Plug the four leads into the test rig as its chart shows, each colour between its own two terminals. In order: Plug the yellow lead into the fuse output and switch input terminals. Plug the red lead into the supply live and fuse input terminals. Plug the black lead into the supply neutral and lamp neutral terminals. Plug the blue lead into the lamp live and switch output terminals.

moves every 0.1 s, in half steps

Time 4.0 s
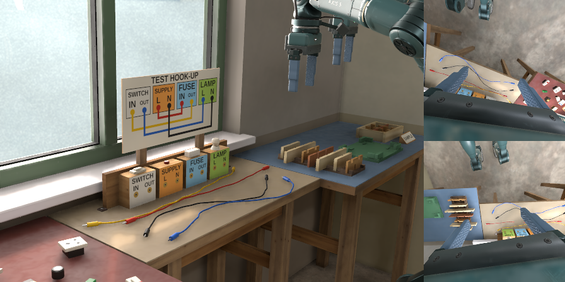C515 R596537626501600501452501412110e664496654 L555545558500600500452500412110e598507499

hold
hold
L498500498500498502500
L495500497503496504500
L491498494505496507500
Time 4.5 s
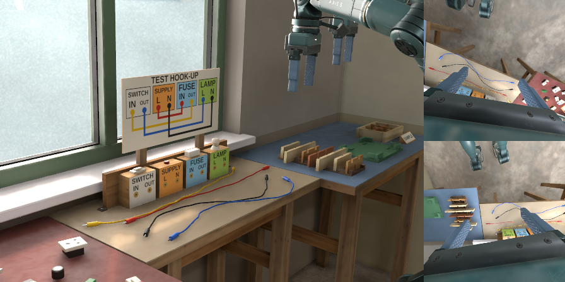C515 R596537626501600501452501412110e664496654 L554545558498600502454501411110e598507498

L486498492508494511500e512500479
L484498491510490512500e516500477
L482496489515488515500e517504470
L478496490517488517500e520508466
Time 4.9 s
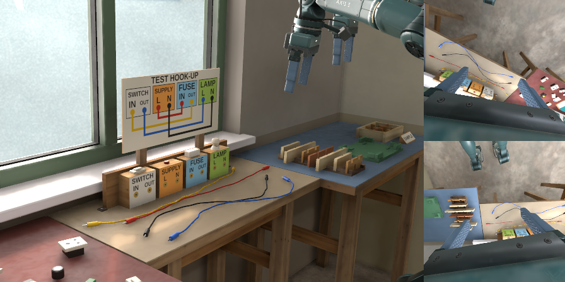C515 R596537626501600501452501412110e664496654 L551545556487599511460504408110e601508493

L475494488518488519500e522510463
L475492488520488523500e523514459
L475490488525486524500e524518453
L476488490529486523500e526522452
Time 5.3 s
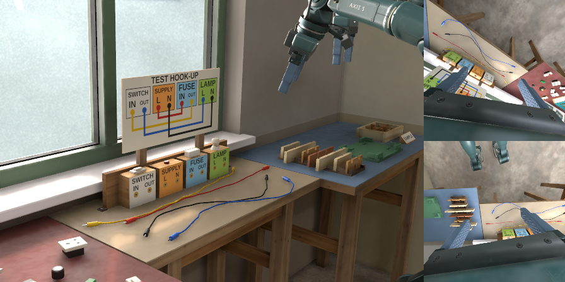C515 R596537626501600501452501412110e664496654 L545543553469592525468514406110e606511484

L477486496533488524500e526528452
L480482500535490526500e526534452
L483478505537492526500e524538453
L488474512541496525500e520546454
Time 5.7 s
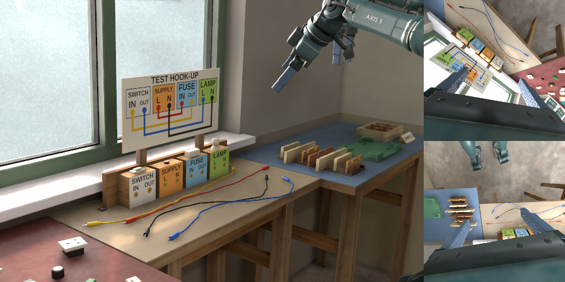C515 R596537626501600500452501412110e664496654 L541539554450574545470534411110e611518473

L495468519546500526500e518552456
L500462524546504530500e515558459
L505452528543510537500e509562464
L507440529541514543500e505562471
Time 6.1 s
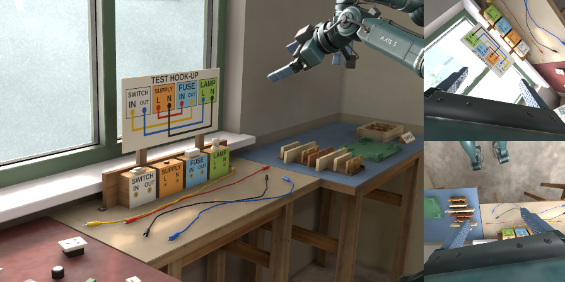C515 R596537626501600501452501412110e664496654 L541529559439541568454552428110e615530464

L506428523535518555500e498562478
L505418513525518571500e493564483
L503412504514514585500e488560490
L504408497503508603500e485556495
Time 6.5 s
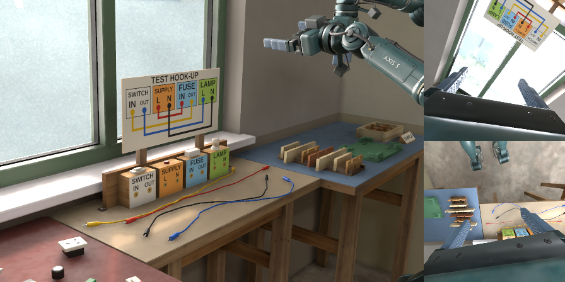C515 R596537626501600501452501412110e664496654 L543511562439493579422525442110e613543461

L509410492493500615500e478552502
L521418494484490623500e474546505
L533432500481484626500e471540509
L547448512479480628500e466538516
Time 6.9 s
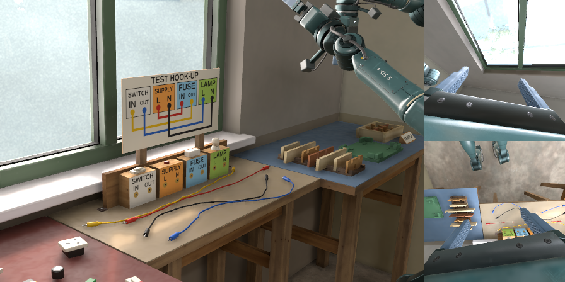C515 R596537626501600501452501412110e664496654 L550494563464451579449439439110e607555463

L561466523479478630500e461536521
Re500498502 L574482535482478632500e460526526
Re500502502 L586502547484480631500e460514528
L600522557485484639500e457508530
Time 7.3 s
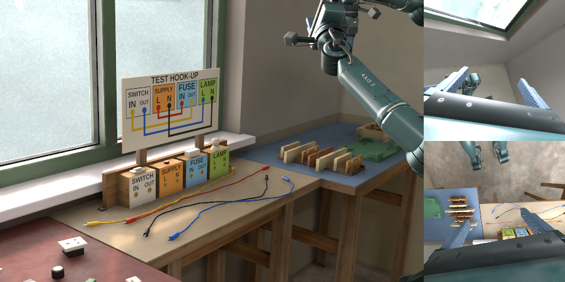C515 R596537626501600501452501412110e664496654 L566493571501444583523419446110e600559467

Re500500500 L599546561487488637500e460500534
Re500502500 L590568558490494630500e463492533
Re500504500 L586584555492500630500e465486533
L574600549493508625500e468482534
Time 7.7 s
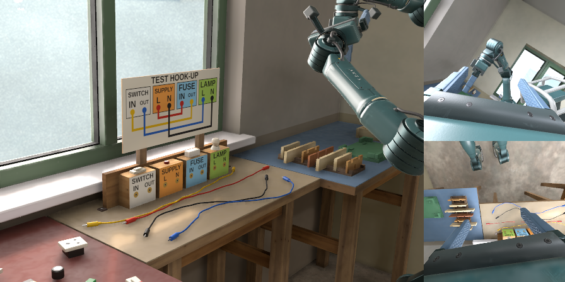C515 R596537626501600501452501412110e664496654 L585508583543474587583473451110e592557474

L560610540492514620500e472476534
L544618530491520616500e475470531
L528620517490526610500e478466533
L509616504487532604500e481464530
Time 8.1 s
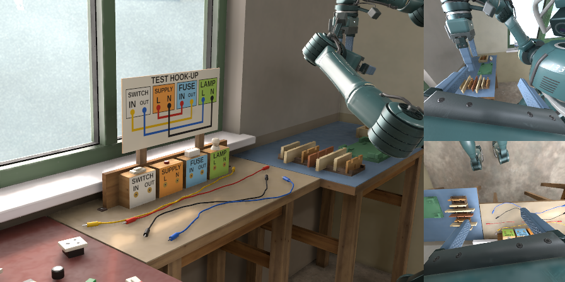C515 R596537626501600501452501412110e664496654 L594534589558526577567539436110e587551481

L490610492483536597500e486462525
L476600482480536587500e489460527
L466590472476538580500e492462524
L457576465475538572500e496462521
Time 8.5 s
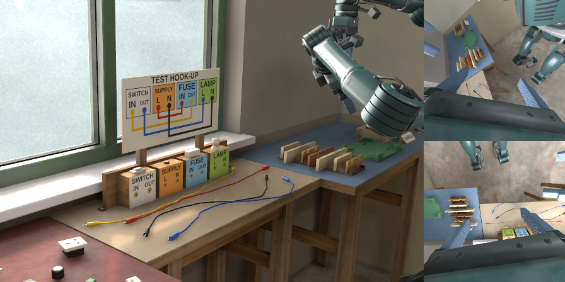C515 R596537626501600501452501412110e664496654 L588555584546571553513554417110e584543486

L450560459473536564500e499460518
L447544455472534556500e501464516
L449532455470532548500e501468516
L453522456471528540500e503470514
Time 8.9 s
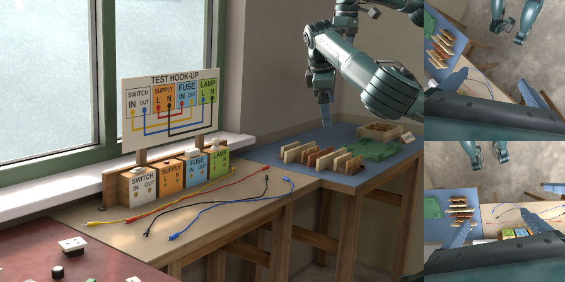C515 R596537626501600501452501412110e664496654 L576564574522594526472532409110e584536490

L455512457472524534500e504472509
L460506461475520529500e505476507
L465502466478516522500e505480505
L472498471483512517500e505484505
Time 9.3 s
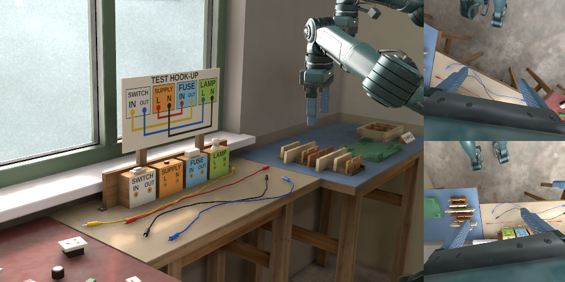C515 R596537626501600501452501412110e664496654 L568565566506600506455508411110e585530492

L480496477486508513500e504488501
L487498484489506508500e502492502
L493498493495504505500
L498500498
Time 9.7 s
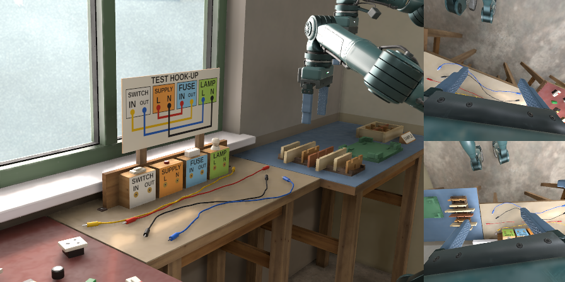C515 R596537626501600501452501412110e664496654 L565565563500600500451500413110e586528492

hold
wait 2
B501502499
B504506498
B506510497
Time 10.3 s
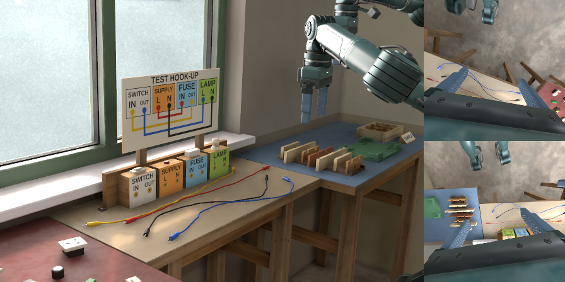C515 R595537626501600501451501413110e663496654 L565565563500600500451500413110e584528492

B508514496
B510517495
B513520493
B515523492
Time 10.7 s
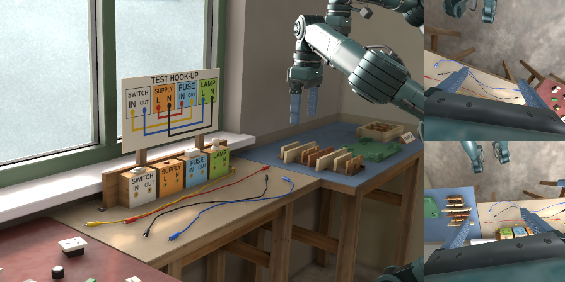C515 R589537623501600501450501413110e657496650 L557565560500600500450500414110e576528489

B516527492
B518530491
B519531490
B521533489
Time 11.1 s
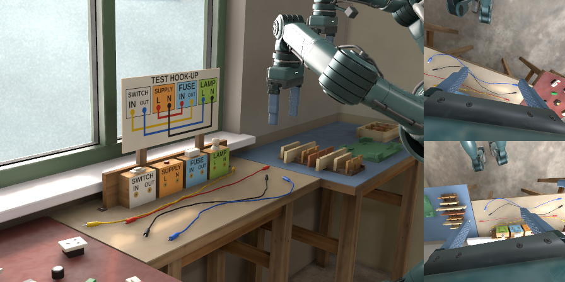C515 R575537618501600501447501415110e643496642 L542565556500600500447500415110e556528484

L500500500 B522535489
B523537488
B523537488
B523537488
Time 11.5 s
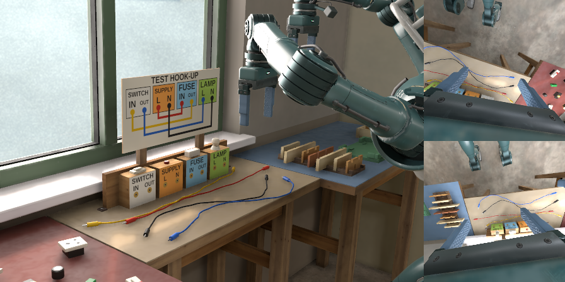C515 R560537613501600501444501417110e629496634 L524565552500600500444500417110e536529480

B523538488
B523538488
B523537488
B523536489
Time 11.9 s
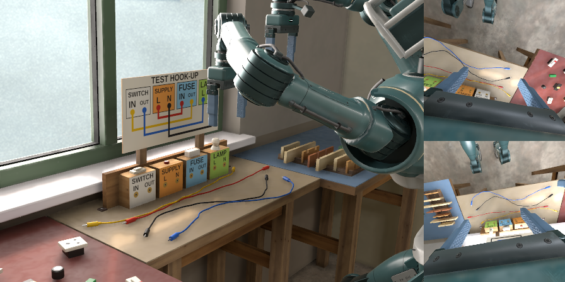C515 R547537608501600501442501419110e618496628 L509565549500600500441500419110e521529477

B522534489
B520532489
B519531490
B517529491
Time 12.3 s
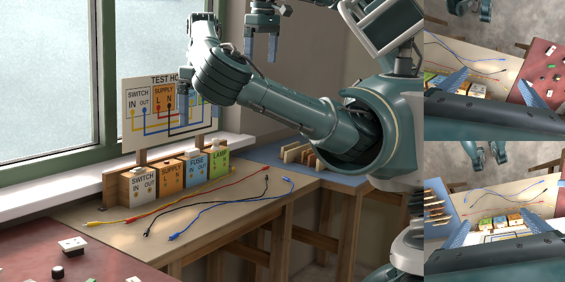C515 R533537605501600500439501421110e604496623 L493565547500600500439500421110e503529474

B516526492
B514522493
B512519494
B509515495
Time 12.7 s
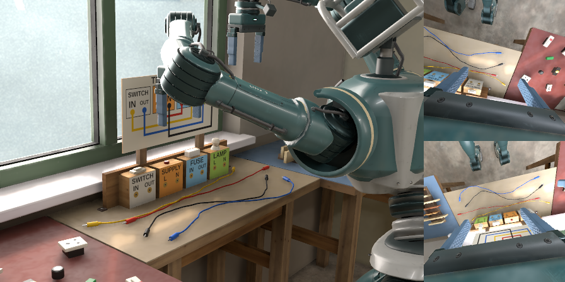C515 R523537602501600500437501422110e595496619 L482565545500600500437500422110e490529472

B507512496
B505508497
B503505499
hold
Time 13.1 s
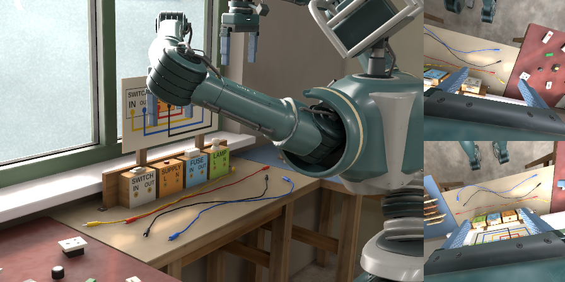C515 R519537601501600500437501423110e591496617 L478565545500600500436500423110e485529472

hold
hold
hold
hold
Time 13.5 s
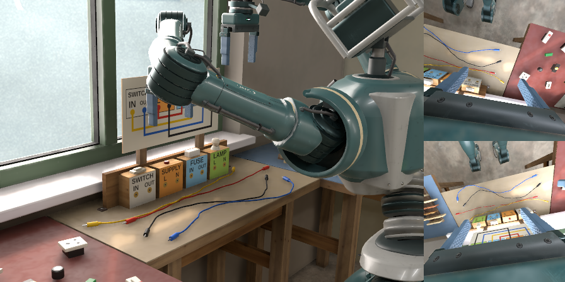C515 R520537601501600500437501423110e591496617 L478565545500600500436500423110e485529472

R505516517498506500460 L482514503500492500460
R509534537494516499460 L463532509500482500460
R513554561487528498460 L442552517500470502460
R518570574484538499460 L425564522500460502460
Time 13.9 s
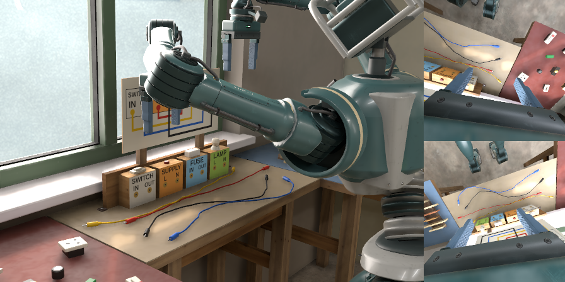C515 R521544609501600496428498431091e594498624 L471571546500600501447500415087e484531473

R519576582482542499465e538528564 L417572524500456502460
R520576584480544500500e537530558 L415574522498454502460
R520576584480544500500e535548567 L412574520498452502460
R520578584482544499500e534562573 L413574522501452504467
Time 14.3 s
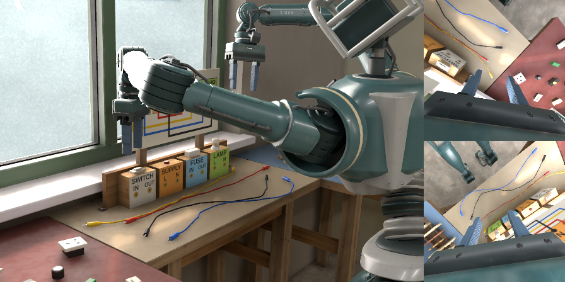C515 R526561627498598481409490459056e602507638 L452587551499600499479499402050e480535481

R520578584482544499500e533568569 L415576524501454504500
R520576584482544499500e533564557 L419580521501452504500
R518576584482542499500e532568551 L432588519501450504500
R518576586482544499500e531568545 L446598514501450504500
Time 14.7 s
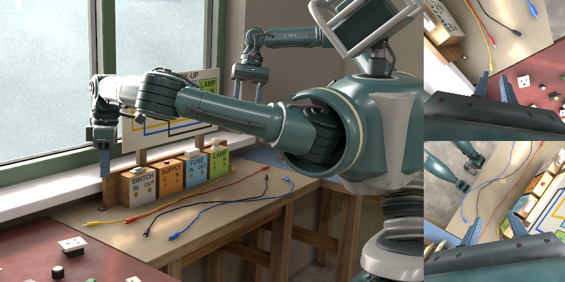C515 R530580647489594468401487497056e612525654 L433608556497600498520499402026e476544495

R518576586481544497500 L463602509501454504500
R518576584482544499500e524566532 L481600506500460502500
R516578585482544499500e521568527 L492580501500476502500
R513580583482544499500 L498552502
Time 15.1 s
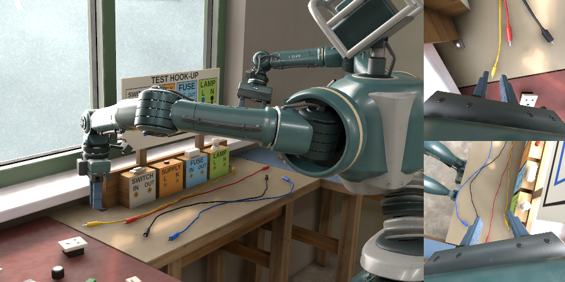C515 R533595664479589461404490528056e615536659 L429625557496600497542499409026e475551499

R504588575482546499500 L500526500
R494594566482548499500 L500508500
R481598550482544499500
R472594534484538499500
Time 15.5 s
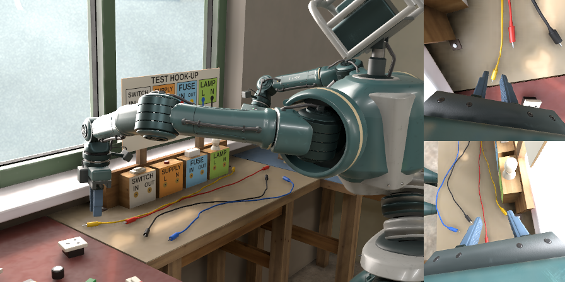C515 R532618679464583457422499563056e610553661 L430629557495600498542500409026e475553500

R473576517490524500500
R479552506
R486524503
R494508501
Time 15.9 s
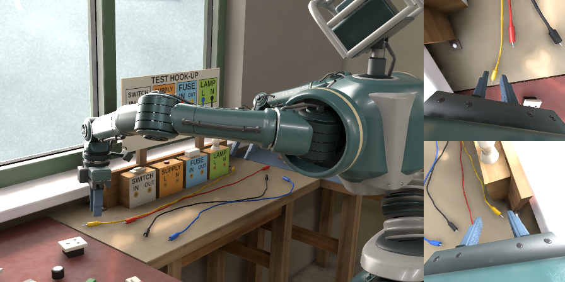C515 R528627680461582457427501568056e606558661 L429629557495600498542500409026e475553500

R500500500
hold
hold
hold
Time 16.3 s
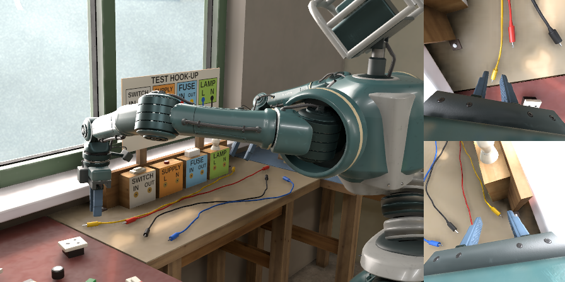C515 R528627680461582458427500568056e606558661 L429629557495600498542500409026e475553500

R495516487e500498500
R491534473e498500500
R489542472e495510497
R488538482
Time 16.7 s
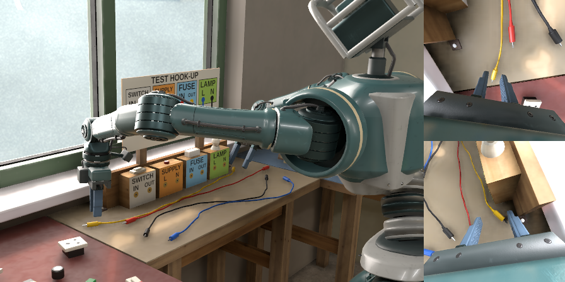C515 R526635675461582458427500568056e605560660 L429629557495600498542500409026e475553500

R490526490
R495516495
R498508498
hold
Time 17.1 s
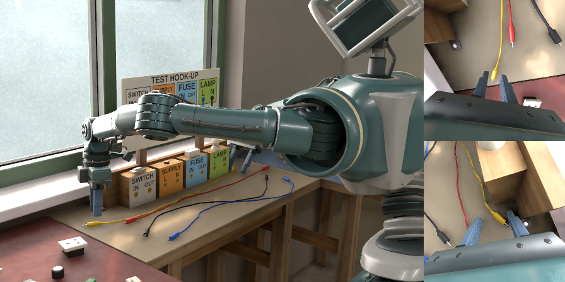C515 R525637675461582457427500568056e604562660 L430629557495600498542500409026e475553500

hold
R500504500502500500460
R500502500502500500460
R496502503502500502460
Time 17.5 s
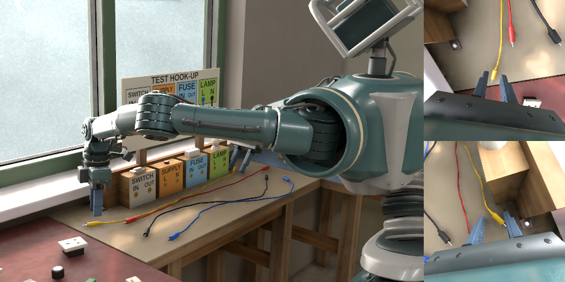C515 R525637674462582457426501568036e604562660 L430629557495600498542500409026e475553500

hold
hold
hold
hold
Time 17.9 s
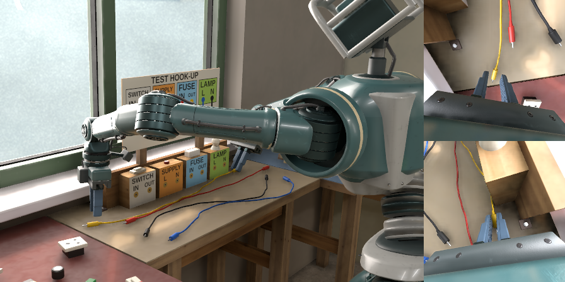C515 R525637674461582458426500568011e604562660 L430629557495600498542500409026e475553500

R500502500500500500497
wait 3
R500502500
R502502498
R504502497
R505502495
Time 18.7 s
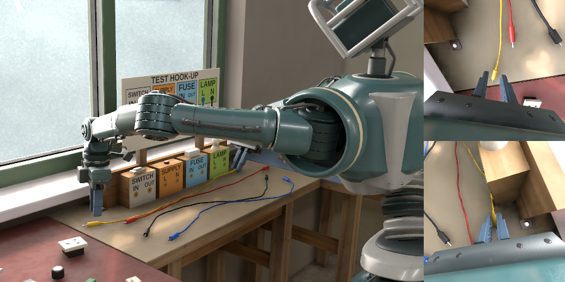C515 R525637674461582458426500568011e605561660 L429629557495600498542500409026e475553500

hold
hold
hold
R513498502500492500500
R523496506500482500500
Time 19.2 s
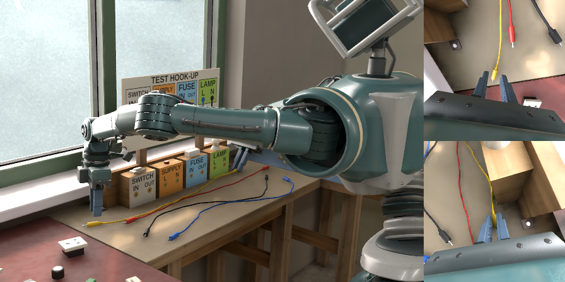C515 R527637674462582457425500566011e605561660 L429629557495600498542500409026e475553500

R531496513500474500500
R535498514500468500500
R533500512500472500500
R524504508500480500515
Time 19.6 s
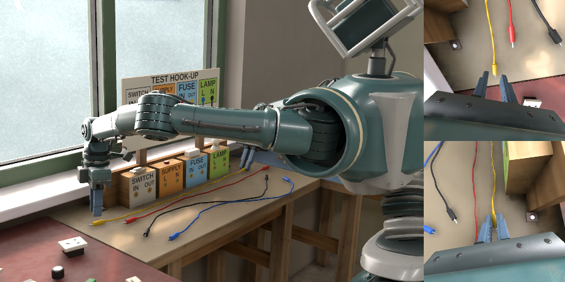C515 R534637677472582450413500549011e604564660 L429629557495600498542500409026e475553500

R511502504
hold
hold
R500498500
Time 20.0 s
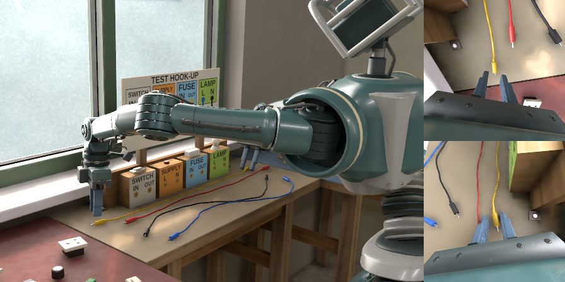C515 R535637677474582449411500545026e603564660 L429629557495600498542500409026e475553500

R500488500504500497500
R500476498509502492500
R498476498523506483500
R500482500536510477500e519442503
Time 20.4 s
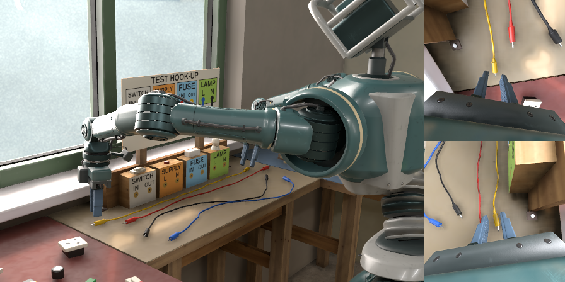C515 R535633677480590460412501548026e606555660 L429629557495600498542500409026e475553500

R500486500544512474500e510448500
R500486500545514471500e497460496
R500484500545514471500e486466492
R500484500542512472500e476478490
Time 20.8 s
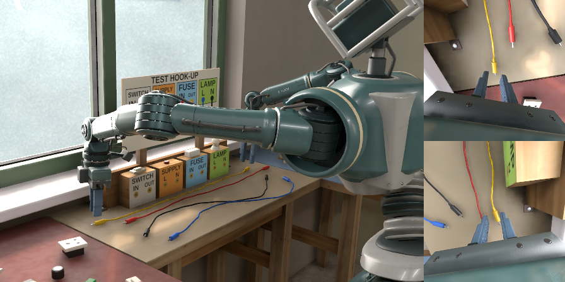C515 R535630677495599490417501556026e605548660 L429629557495600498542500409026e475553500

R500488500533510480500
R500492500522506486500
R500496500511504492500e489498496
R500498500
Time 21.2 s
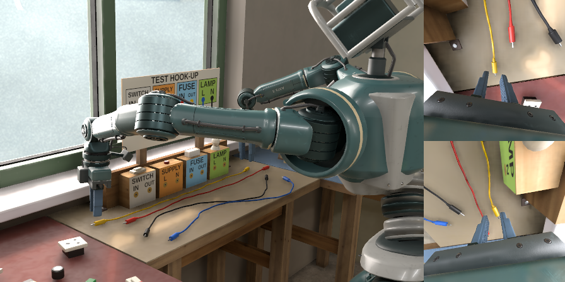C515 R535628677506599509420500560026e600546658 L429629557495600498542500409026e475553500

hold
hold
hold
L503502504500488500500
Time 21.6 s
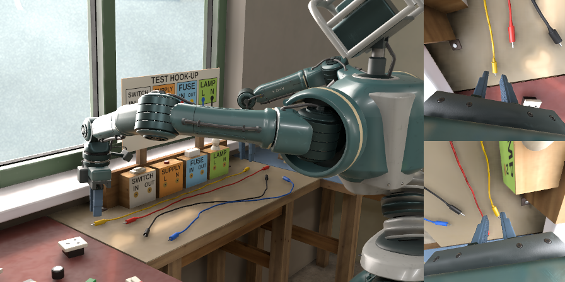C515 R535628677506599509420500560026e601546658 L430629557495600498543500410026e475553500

R500504500 L507504507500474500500
R498518502 L512506510500462500500
R498534502 L512510510500458500500
R498542500 L510526508500472498500e501504516
